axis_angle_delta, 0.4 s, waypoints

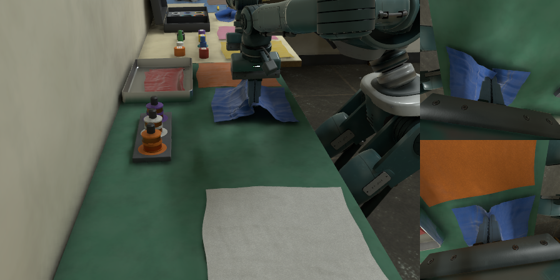R 327 -43 52, -1 18 -98, -100 0 1, 2. L 334 159 52, -1 -17 -98, 100 0 -2, 1. Base. Camera 478 1162 449, -3 -89 -45, -100 4 -1

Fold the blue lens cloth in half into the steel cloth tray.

right position: 0.1 0.0 2.3; rotation: 0.01 -1.00 0.01 0.8; gripper: 0.0
left position: 0.0 0.0 2.3; rotation: 0.29 -0.96 -0.03 0.7; gripper: 0.0
base: 0.0 0.0 0.0
